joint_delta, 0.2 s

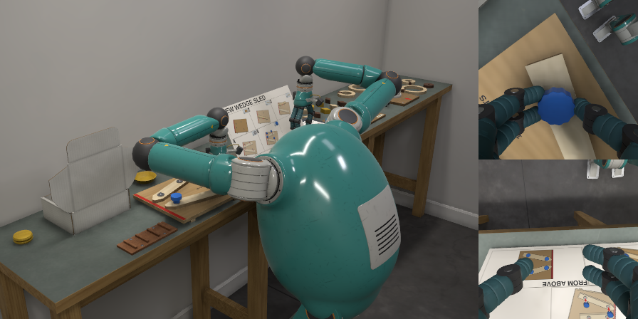R joints 136 119 -99 127 111 -99 -54, 318 -398 168, 0 0 -100, 0 100 0, 49, tips 0 -34 146, 12 32 147, -12 32 147. L joints 103 37 -67 110 -88 95 -125, 389 -6 60, 0 0 -100, -77 64 0, 27, tips 0 22 145, 12 -21 146, -12 -22 146. Torso joints 436. Base. Camera -727 1209 865, 59 -70 -40, -76 -64 0

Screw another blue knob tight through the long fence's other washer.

R500500500500500500499501t500500500i500500500m500500500 L504485499501501500515485t500476490i500519493m500518494 B500500500
